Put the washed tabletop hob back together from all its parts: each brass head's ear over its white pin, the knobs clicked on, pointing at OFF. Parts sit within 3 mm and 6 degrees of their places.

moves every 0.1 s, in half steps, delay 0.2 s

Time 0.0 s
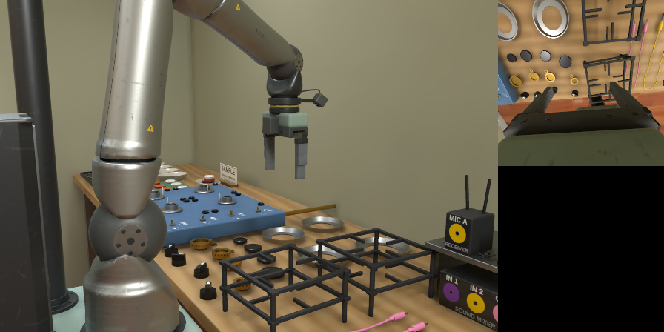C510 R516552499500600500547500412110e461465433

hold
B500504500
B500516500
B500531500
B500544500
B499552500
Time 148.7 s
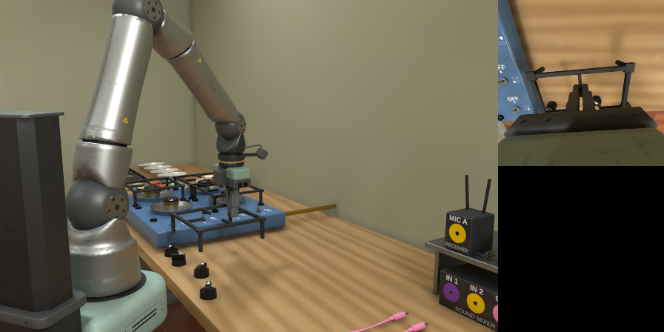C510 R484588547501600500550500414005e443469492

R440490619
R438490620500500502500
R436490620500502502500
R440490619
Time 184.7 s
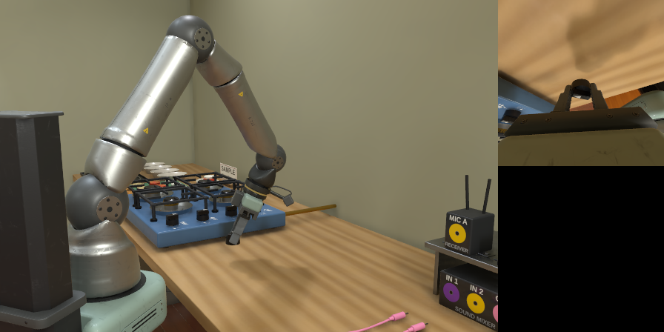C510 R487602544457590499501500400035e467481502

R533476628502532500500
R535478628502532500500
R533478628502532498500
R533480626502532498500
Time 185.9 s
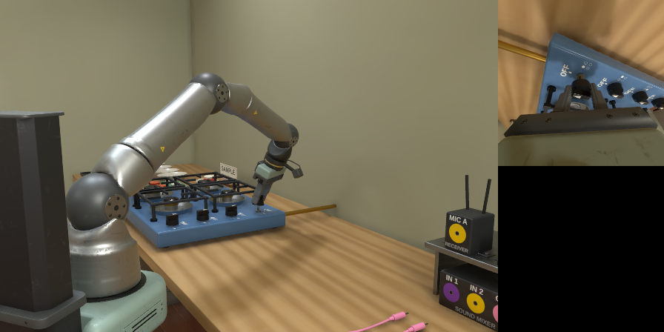C510 R503596612464590523447500415035e473509532

hold
R502504498500498500500
R504510498
R502518500
R500524500
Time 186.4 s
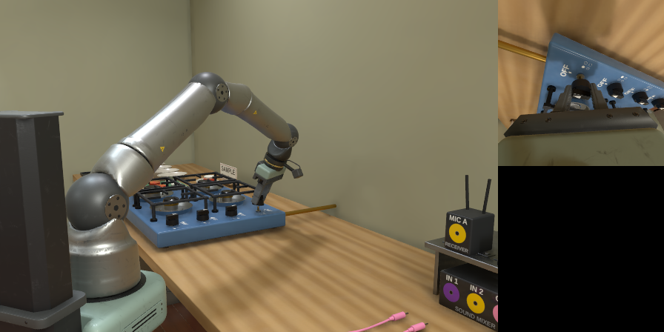C510 R504596612464590523447501415035e473509532

R500522500
R502514500
hold
hold
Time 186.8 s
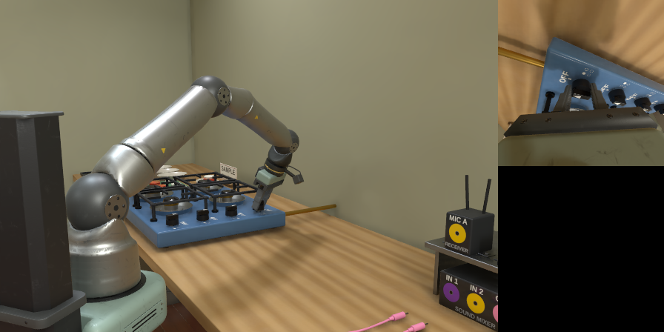C510 R504601612464590523448500415035e474511533

R500512500
R500520500
R500528500
R500534500
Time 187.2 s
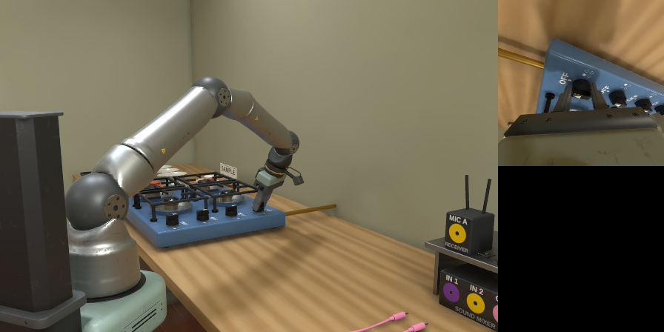C510 R504601612464590523448501415035e474512533

R500536500
R502532500
R502520500
R502508500
R502502500
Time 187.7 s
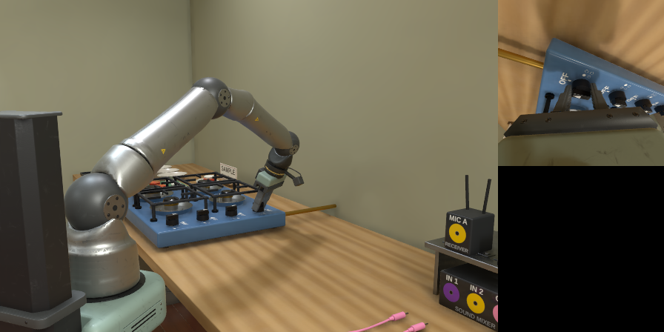C510 R504601612463590523448501415035e474512534

R502498500
R502496500500500500500
hold
hold
R500500500
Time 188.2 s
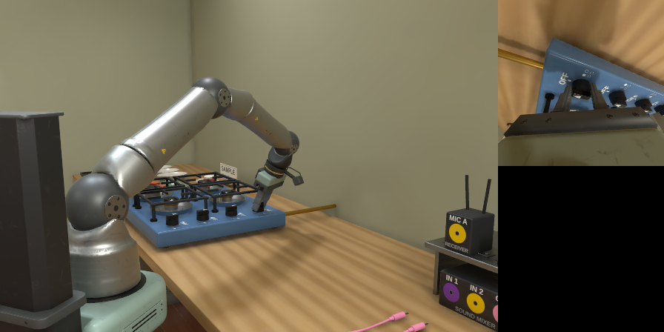C510 R504601612464590522448500415035e474512534

hold
hold
hold
R500500500500500500514
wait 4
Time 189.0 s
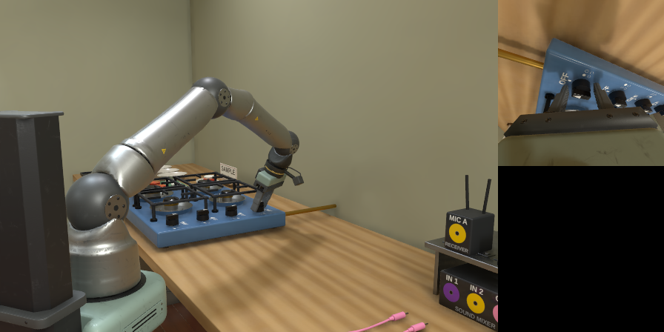C510 R504601612464590522448500415049e474512534

hold
R500472500
R500440494498500498500
R490412473493500487500
R478402450486500477540
R466406425479500466540
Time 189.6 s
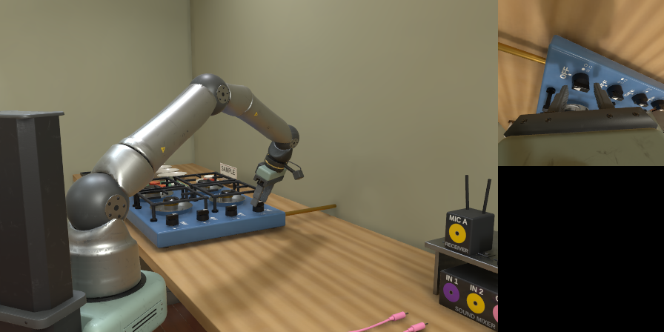C510 R504595611464591522448500415049e472509532

R462422409474500458540
R467440420477500464500
R479458444482500475500
R492480473489500487500
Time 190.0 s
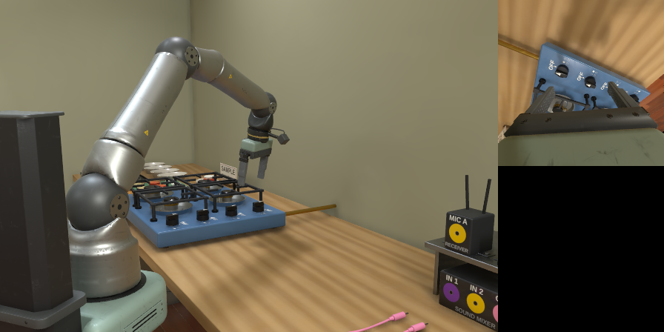C510 R497575596488599508448501415110e453487522

R495494490
hold
hold
hold
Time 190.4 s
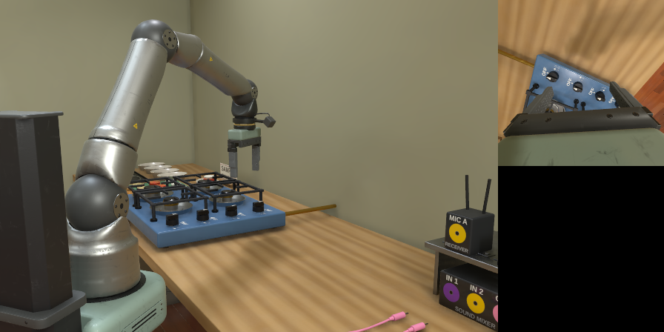C510 R494569588500600500448500415110e445481518

hold
hold
hold
hold
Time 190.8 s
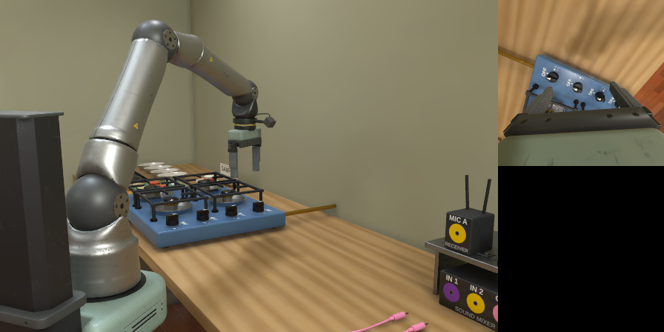C510 R494569588500600500448500415110e446481518

hold
hold
hold
hold
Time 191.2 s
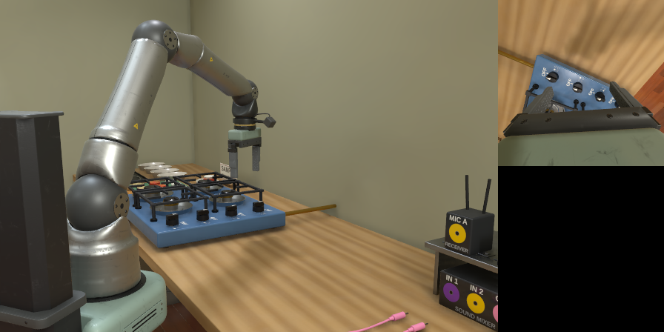C510 R494569588500600500448500415110e446481518

done
